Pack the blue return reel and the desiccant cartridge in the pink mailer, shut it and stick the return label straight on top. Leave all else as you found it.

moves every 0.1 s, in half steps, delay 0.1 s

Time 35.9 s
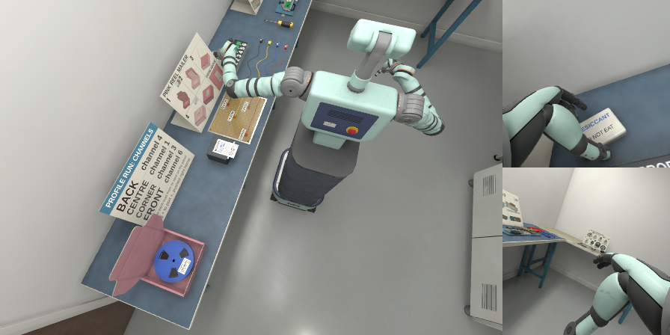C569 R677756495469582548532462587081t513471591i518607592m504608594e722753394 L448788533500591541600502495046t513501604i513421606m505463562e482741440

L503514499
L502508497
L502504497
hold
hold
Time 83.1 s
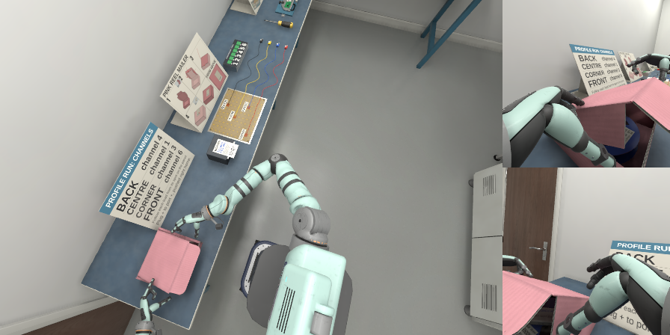C569 R433755270455559433413454518077t513489603i517589604m503568604e531737339 L410767216544562565568523431061t513511603i513411604m505463563e448709125

Rm500515500
Rm500507500
hold
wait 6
Li500505501
hold
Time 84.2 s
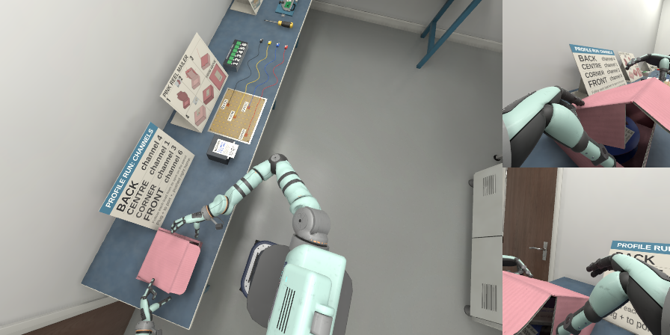C569 R433755270455559433413454518081t513489603i518589604m503589605e531737339 L410767216544562565568523431061t513511603i513411604m505463563e448709125

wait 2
Li499505501
Li499506501
Li499507502
Li499507502
Li500508502
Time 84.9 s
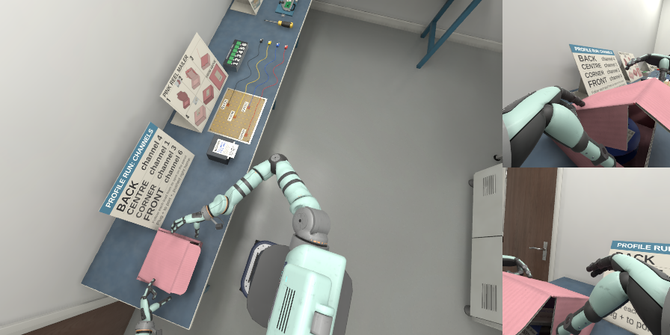C569 R433755270455559433413454518081t513489603i518589604m503589605e531737339 L411768216544562565568523431060t513511603i513414604m505463563e448709125

Li500509502
hold
hold
Li499506501
hold
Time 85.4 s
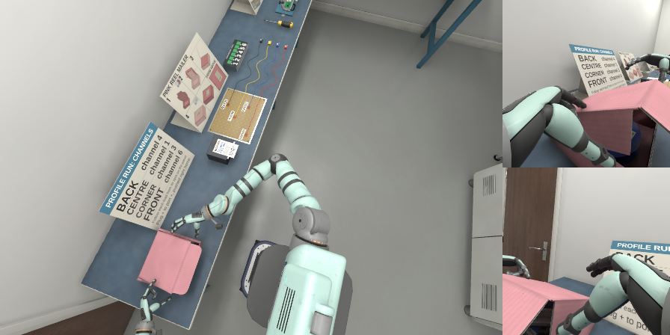C569 R433755270455559433413454518081t513489603i518589604m503589605e531737339 L411768216544562565568523431057t513511603i513418606m505463563e448709125

hold
hold
Li500505501
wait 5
Li500504500
hold
Li499503500
hold
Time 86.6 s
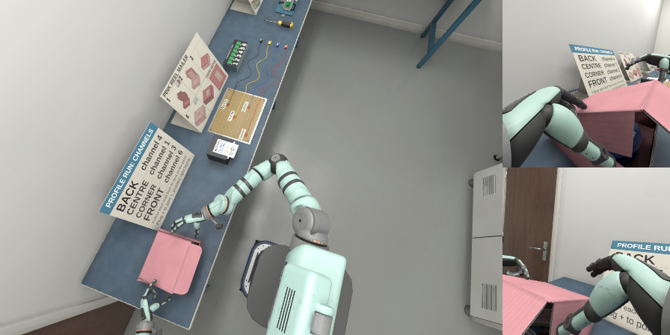C569 R433755270455559433413454518081t513489603i518589604m503589605e531737339 L411768216544562565568523431056t513511603i513420606m505463563e448709125

hold
hold
Li500503501
Li500504501
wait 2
R528482480512508501500t500504501i500497501m500499500
R554466459523518501500t500512501i500489501m500493500
R556464444526520500500t500517501i500484501m500488500 Li499503500
R541470434524518499500t500515501i500486501m500488500
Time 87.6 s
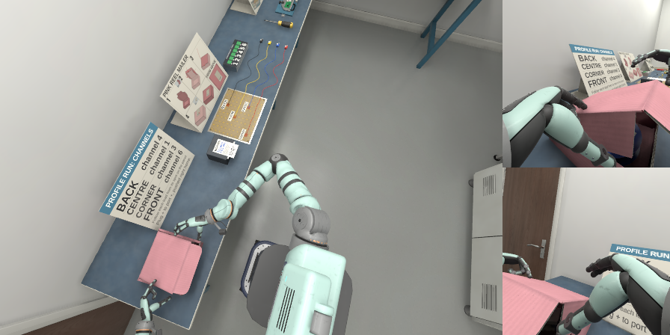C569 R438752266450564442415452520081t513493604i518586605m503588605e532737339 L410768216545562565568523431056t513511603i513421606m505463563e448709125

R515482426522516500500t500512500i500488500m500488500e429538448 L500504500498494499500i499502500
R492494421519514500500t500505500i500495500m500488500e418544429 L493510500495488497500
R483498417516512501500t500504500i500496500m500495500e419544415 L476514503496490495500
R480500417514510500500t500502500i500498500m500495500e427538407 L463516509496494495500
R477502418514510500500t500505500i500496500m501500500e435534402 L456518512493496496500
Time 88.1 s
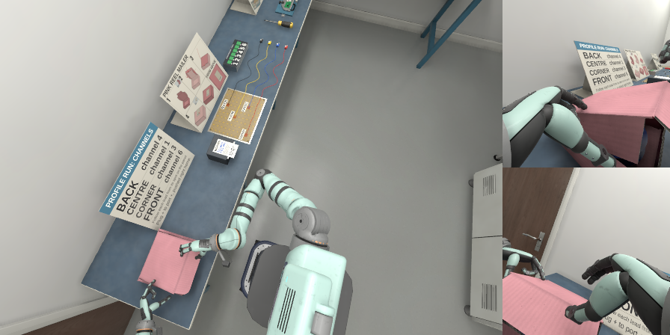C569 R441748246443573462418447522048t513509604i518569605m503570605e514748323 L408769216542562566572521434056t513511603i513421606m505463563e448710126

R479502419513512502500t500501500i500499500m500498500e444526400 L452516511493496496500
R480504425513510502500t500506500i500496500m500498500e454518407 L447512508493494496500
R481508435512508501500t500499500i500501500m500499500e466510420 L443506506492494494500
R484516463m500499500e481502456 L448510509
R488522490502502501500e494498491 L461518512498498499500i500496500
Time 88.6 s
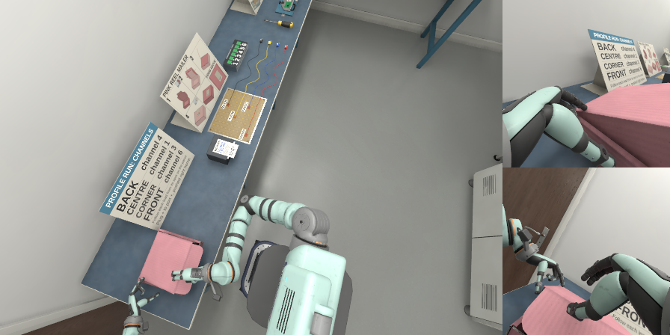C569 R434751225440577478420444523040t513514604i517566605m503568605e500754297 L394774218543564564576514436055t513511603i513422606m505463563e442713138

R492518504 L481528511i500491498
R496510507 L497532505i500490498
R499508502 L508520498i500492498
R499512502 L515504495
R496514502 L514498497i501499500
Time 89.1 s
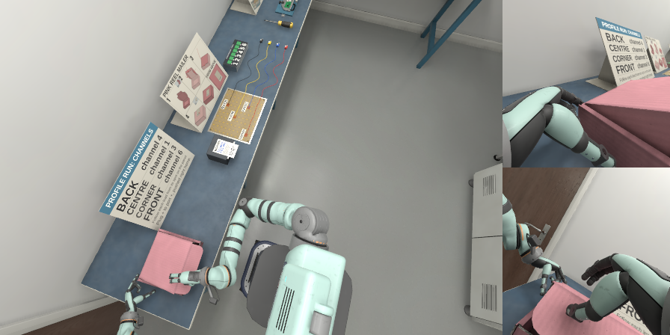C569 R432756224439577479421444523044t513511604i518567605m504568605e500754296 L388781219543564564576513437061t513511603i512412604m505463563e441720146

R495516504 L510498499
R491516506 L507498500
R488516507 Li500503501
R487512506 L507498500
R487510506 Li500504501
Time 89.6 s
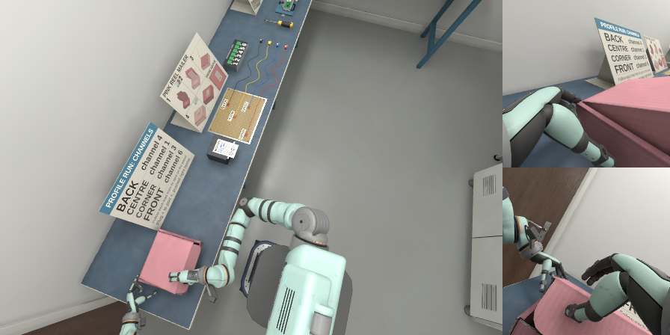C569 R429760225440577479420444523045t514510604i518567605m504568605e500754297 L390781219542564564576513437062t513511603i513409603m505463563e442719144

R488508504t499503500 Li500504502
R489504505t498504500e492488504 Li500505502
R492502504t498505500 L504498501
Rt498506500 Li501506502
Rt498507500 Li501508503
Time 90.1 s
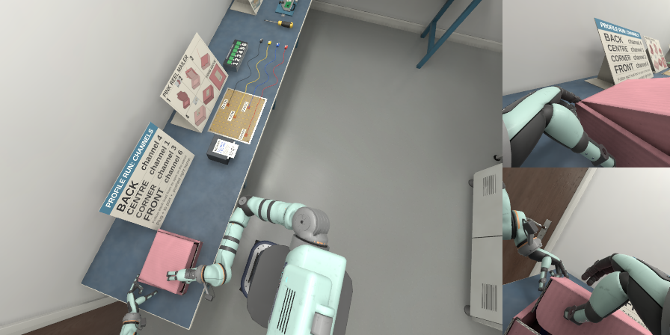C569 R426762225440577479420444523048t513507604i518567605m504568605e499753298 L390781219542564564576513437063t513511603i512408602m505463563e442719144

Rt498508500 Li501508503
R499500502t498506500i500502500m500502500
R501514503500498500500t498506500 Li500509503
R503526502500496500500t498506500
R503524502t498507500 Li500509503
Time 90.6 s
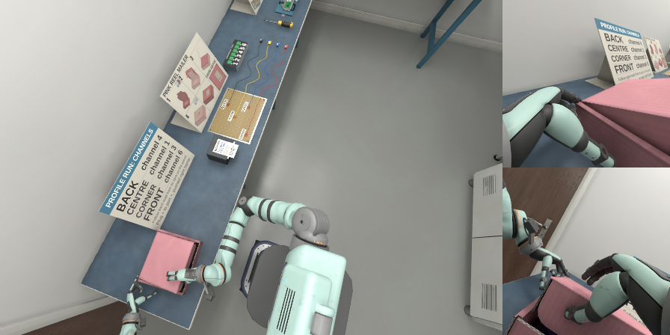C569 R427764225440577478420445523048t513508604i518569605m504569605e500753299 L390781219542564564577513437062t513511603i513409603m505463563e442719144

R503514502501500503500 Li501509503
R503508502 L507498500500498500500
R504506501500500500500t497507500 L506498499i501509503
R511508498496500488500 L500498500500498500500
R518508495494500477500t498506500e499500494 L496498502
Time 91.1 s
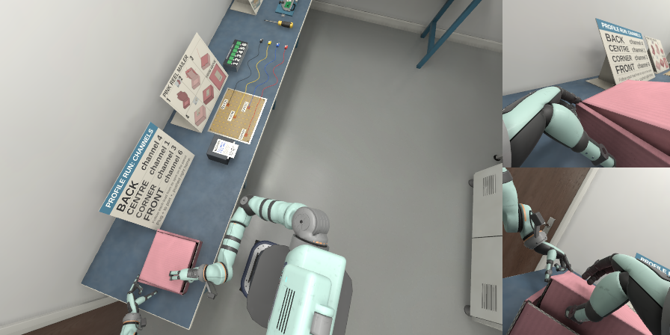C569 R428768225441577477419445522048t512509605i518569605m504569605e501755299 L390781218542564565577513438061t513511603i513411604m505463563e442719143

R515508495493500471500e494498494 L496498502
R511510498491500470500t500501500e494498494 L498496503
R511514498493500478500t502496500 L498490503i500501500
R509516497496500488500t502495500 L501482503i499499499
R508520498m500497500 L504470501i499495498
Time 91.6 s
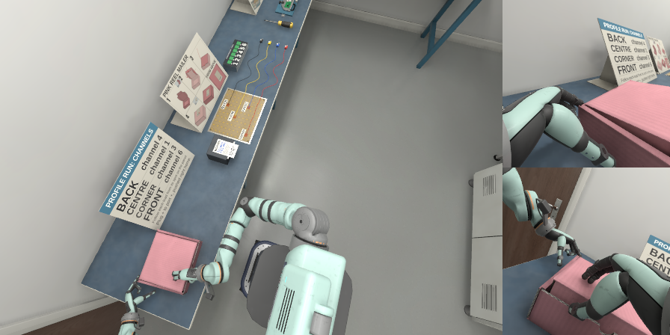C569 R431772224460587472409467525044t511514605i518569605m504572605e501755298 L388781219541564565578513438058t513511603i514418606m505463563e441719145

R507520500t501497500m500496500 L506458499i499494498
R504516501 L510452499i500495499
R503512502m500495500 L513456499i500497499
Rm499495499 L510474499
Rm499494499
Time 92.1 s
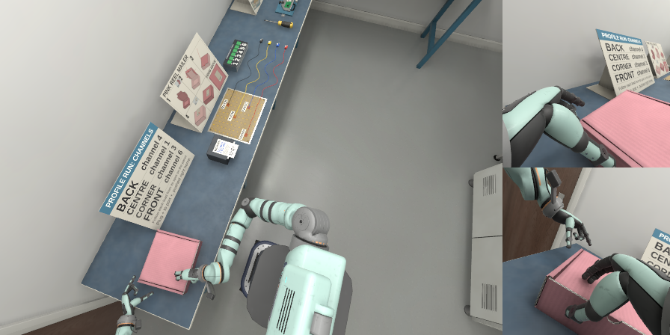C569 R432777224462588471409468525049t513509605i518569605m504572605e503757297 L389771219541564565578513438061t513511603i513411604m505463563e442711140

L502496501
Rm499493500
R502502501m499493500
Rm498492500
L503496502
L503496502
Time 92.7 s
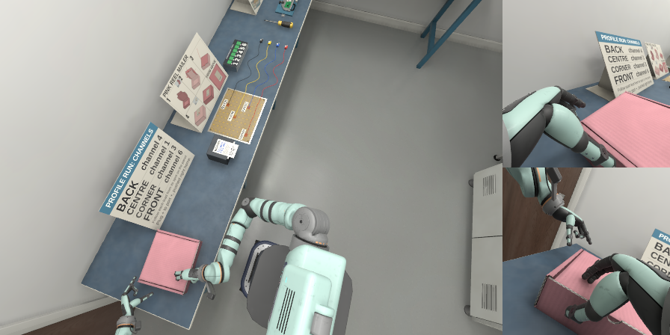C569 R432777224461588472409468525049t513509605i518569605m504572605e503757297 L390770218541564565578513438059t513511603i513415605m505463563e442711140

Rm499491500
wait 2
Rm499491499e510512492
Re530538477
Re545554460
Rm499491499e553556449
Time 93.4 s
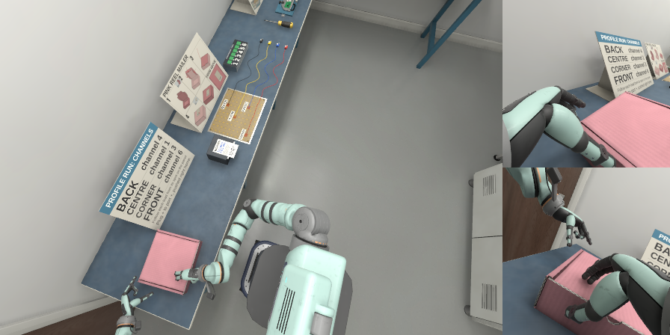C569 R432777224461588471409468525048t513509605i518569605m504571605e506760295 L390770219541564565578513438059t513511603i513415605m505463563e442711140

R506496509t500496500i500504500m499494499e544542459 L503486502499500502500
R517472533503502499500m499495499e527518496 L502462504498498503500
R524446554504504501500m499498500e513504523 L501448510497492508500
R527434561505504503500m500506501e512498529 L500458522496484517500
R530442568505504503500m501507501e520504528 L498476528496480524500
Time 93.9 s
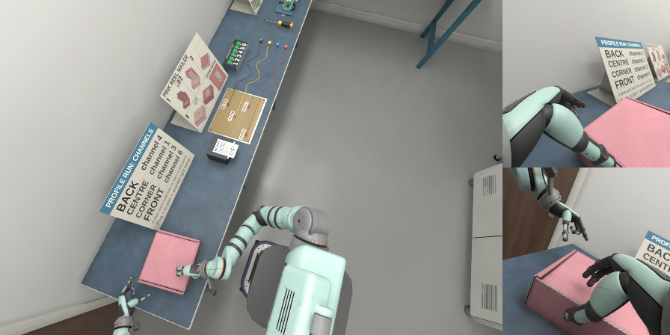C569 R435771230461588473409468525051t513506605i518573605m503565605e515769291 L389764219537566566579515440059t513511603i513415605m505463563e442706138

R536458579507504504500m501506500e536508536 L497486529496478528500
R540474591508506506500e546506554 L497490529494476527500
R541486597508506506500m500502500e555498570 L497490529494474527500
R543492602508506506500m500501500e563490575 L497490527495478526500
R544494604511506505500e570482580 L497492515497488515500
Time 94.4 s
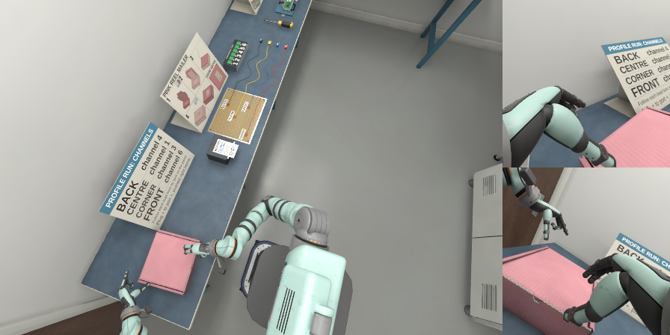C569 R444762252457588480411462527055t513505605i518573605m503573605e526770304 L387761227506574567584532457059t513511603i513415605m505463563e444708133

R545496602511506505500e575474578
R545496599508506506500e581466577
R543496598508506506500e586458573
R542496600511506505500e590448567
R542496600511506505500e593440559 L503498499
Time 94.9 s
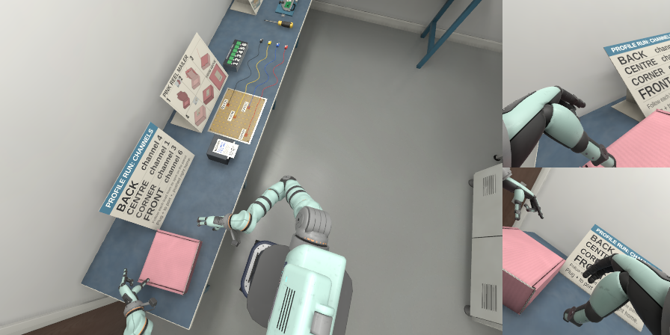C569 R455761280452587490415456528055t513505605i518573605m503573605e548762325 L386760229498575566584537461059t513511603i513415605m505463563e444711133

R545496599508506506500e596432551
R543498598508506506500
R543496598509506504500
R543496598511506505500
R543496595510506507500
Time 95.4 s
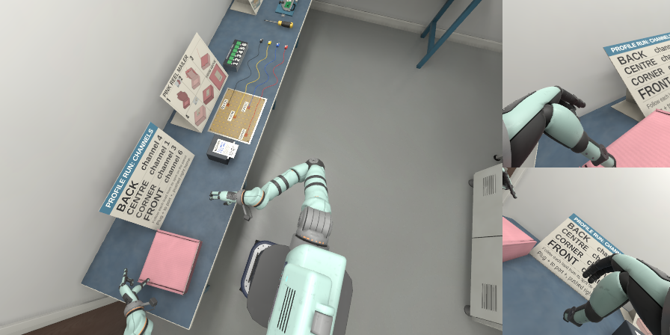C569 R467761308447585499418450528055t513505605i518573605m503573605e574743338 L386760229498575566584537461059t513511603i513415605m505463563e444711133

R543498595508506506500
R543498598508506506500e563448491
R543496598510506507500
R543496598510506507500
R543498598509506504500
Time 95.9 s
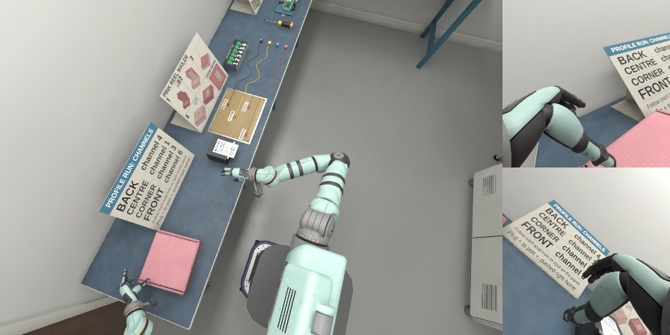C569 R478760336443582509422443527055t513505605i518573605m503573605e593727337 L386760229498575566584537461059t513511603i513415605m505463563e444711133

R541498597509506504500
R541496597510506507500
R544496596510506507500
R539496583508506506500
R522496546
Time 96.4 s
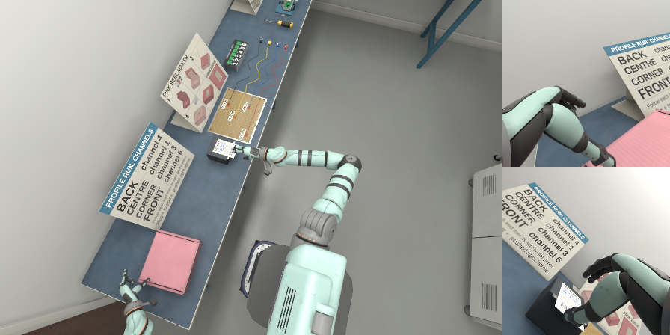C569 R489760363440578518426437525055t513505605i518573605m503573605e602724332 L386760229498575566584537461059t513511603i513415605m505463563e444711133

R507498512
hold
hold
hold
hold
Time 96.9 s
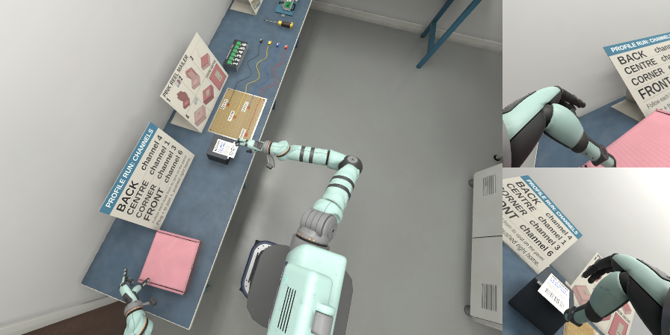C569 R492760370439576521428436525055t513505605i518573605m503573605e602725332 L386760229498575566584537461059t513511603i513415605m505463563e444711133

L502498497
R501496496 L501498496
hold
hold
hold
R483514503502500501500t500504500i500496500m500496500
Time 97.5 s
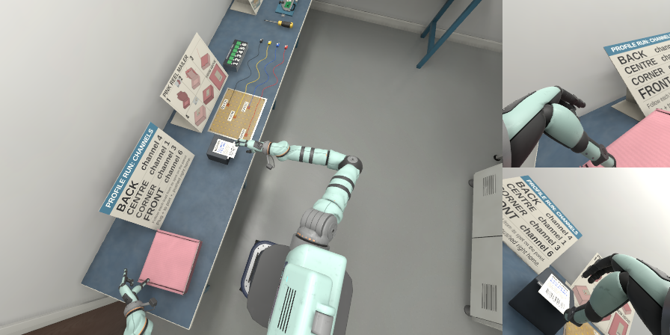C569 R491760369439576521428436525055t513505605i518573605m503573605e602725332 L386760229498575566584537461059t513511603i513415605m505463563e444711133

R466532508502500504500t500505500i500495500m500495500
R462538511i500495500m500495500
R467538507501498503500t500504500i500495500m500495500
R479536503t500504500i500495500m500495500
R488532499t500504500i500495500m500495500
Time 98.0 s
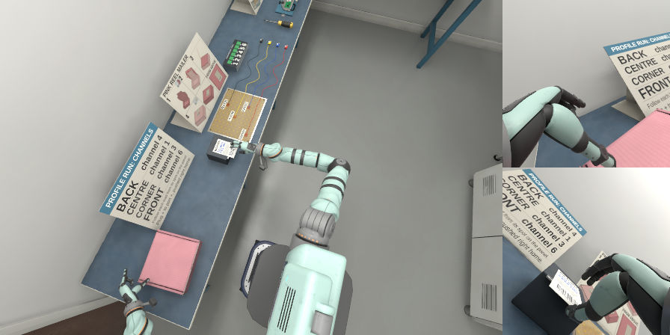C569 R483769372437575521429434524044t513510605i518567605m503567605e595735333 L386760229498575566584537461059t513511603i513415605m505463563e444711133

R490520501t500504500i500495500m500495500
R489510502t500504500i500495500m500495500
R489504502t500504500i500495500m500495500
R489496502t500504500i500495500m500495500
R496490499t500505500i500495500m500495500
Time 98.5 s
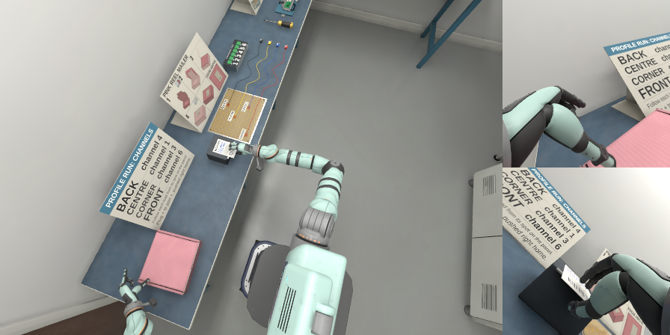C569 R479774373437575521429433524031t513516605i517559605m503559605e590740333 L386760229498575566584537461059t513511603i513415605m505463563e444711133

R501484498t500505500i500495500m500495500
R504482498t500505500i500495500m500495500
R504484498t500505500i500495500m500495500
R501484498t500505500i500495500m500495500
R498486499t500505500i500495500m500495500
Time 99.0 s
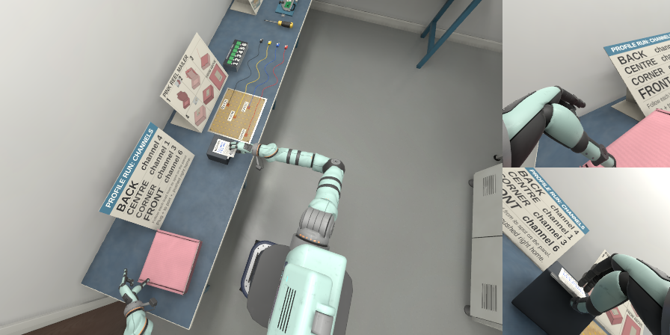C569 R479771373437575521429434524017t513523605i517552605m503552605e590738334 L386760229498575566584537461059t513511603i513415605m505463563e444711133

R498488499t500505500i500494500m500495500
Rt499505500i500494500m500495500
R504496498t499505500i500494500m500494500
R505498496t500506500i500495500m500495500
Rt500506500
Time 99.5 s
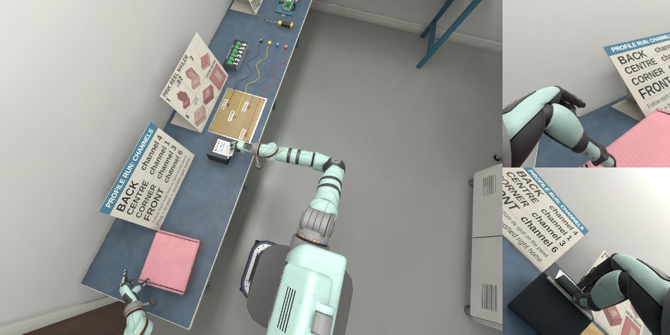C569 R479770373437575521429434524002t513530605i518545606m503544606e590737335 L386760229498575566584537461059t513511603i513415605m505463563e444711133

Rt500506500
Rt500504499i500497499m500498499
Rt501508497i499493498m500496498
Rt502513494i499490496m501494497
Rt502514494i499489496
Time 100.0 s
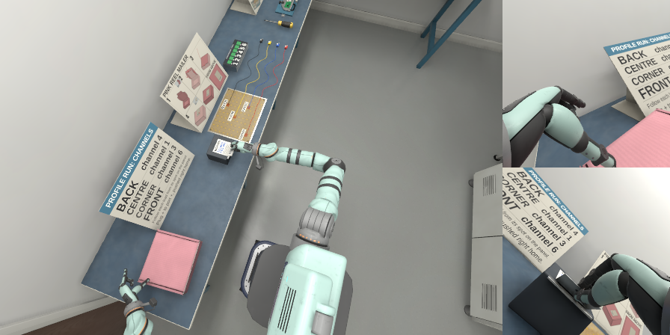C569 R479770373437575521429434524000t512532605i517542606m503543606e591737334 L386760229498575566584537461059t513511603i513415605m505463563e444711133

R501494498t502516494m501494497
R498480499m500495498
R496464499501500503500
R498448499502500508500
R499436497506500513500
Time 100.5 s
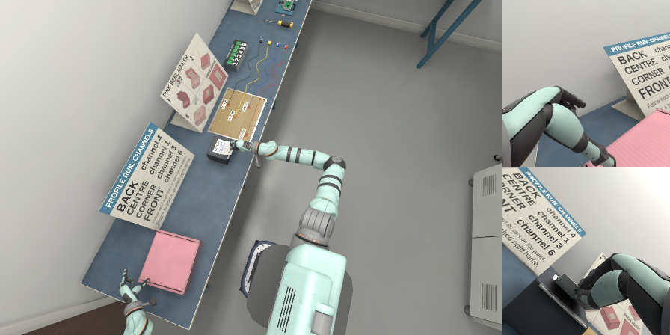C569 R478765373436574521430432524000t513533605i518541605m504541606e590735335 L386760229498575566584537461059t513511603i513415605m505463563e444711133

R498430489507500519500
R494434477506500520500
R479456448505500515500
R465482422504498508500
R460494409504498505500e479542488
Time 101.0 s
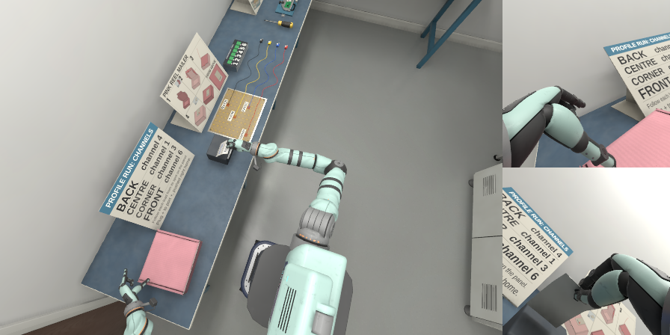C569 R474751365426563524441422520000t513533605i518541605m504542606e592739333 L386760229498575566584537461059t513511603i513415605m505463563e444711133

R458498408502498504500
R460498409499498504500
R461498407499496504500
R461500407
R460500409501498503500
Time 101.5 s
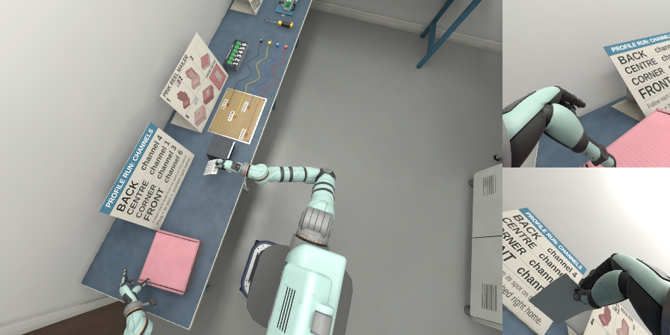C569 R463751340423560524443420518000t513533605i518541605m504542606e584752328 L386760229498575566584537461059t513511603i513415605m505463563e444711133

R461500410501498503500e446548476
R461498410501498503500e444544473
R461498410501496503500e439546465
R460500409501496503500e438546456
R460500409501498503500m500494497e437544451
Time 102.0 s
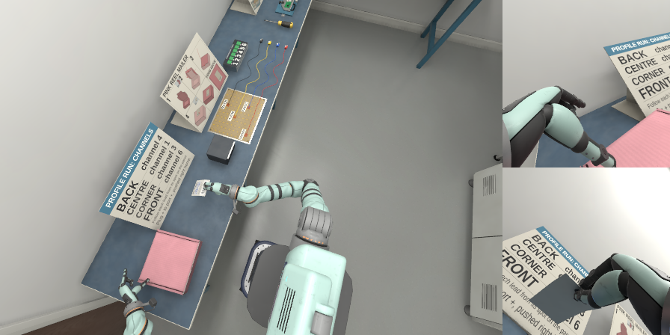C569 R451751315422558523445418517000t513533605i518541605m504542606e569765320 L386760229498575566584537461059t513511603i513415605m505463563e444711133

R461498410502498504500e437538446
R461500410502496504500e439534443
R460500411e440530441
R460500411501498503500e441524440 L503496499
R461500410499498504500e444518436
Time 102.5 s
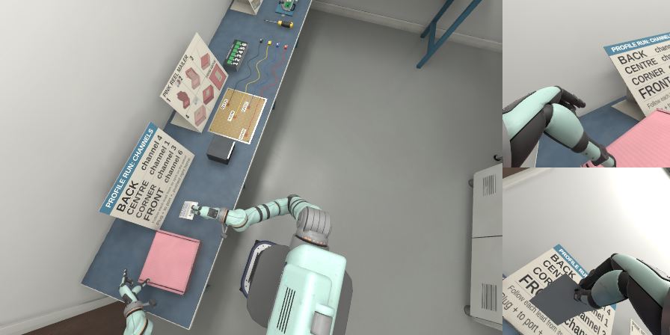C569 R440752290420555523447417515000t513533605i518541605m503541606e552776304 L386760229498575566584537461059t513511603i513415605m505463563e444711133

R461498410
R461498410501496503500e444504451
R461500410e436490477
R462500413501498503500e429482491
R461500414501498503500e430480483
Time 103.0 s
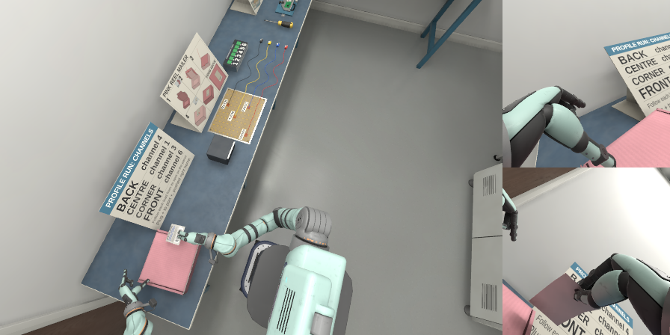C569 R428753265418553522449415513000t513533605i518541605m503541606e536778290 L386760229498575566584537461059t513511603i513415605m505463563e444711133

R462500413501496503500e439486458
R462498413501496503500e449486443
R466498417501498503500e455484441
R481498449
R495498485
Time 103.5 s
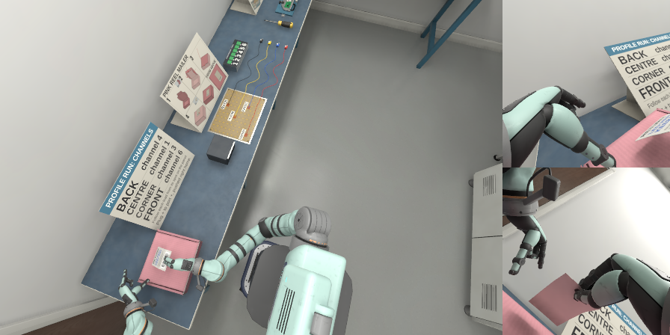C569 R417753242416550522451413512000t513533605i518541605m503541606e521774277 L386760228498575566584537461059t513511603i513415605m505463563e444711133

hold
hold
hold
hold
R503498502
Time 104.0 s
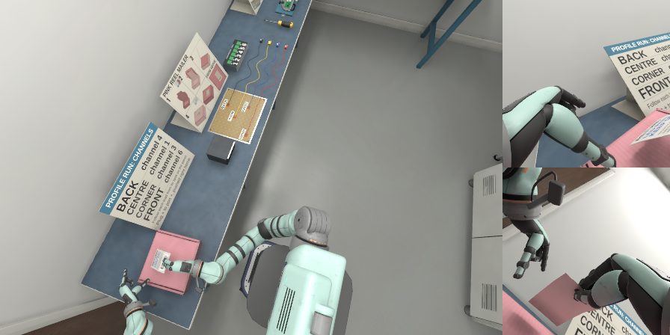C569 R417753241416550521451413512000t513533605i518541605m503541606e520773276 L386760229498575566584537461059t513511603i513415605m505463563e444711133

R504498505
hold
hold
hold
hold
R503510499
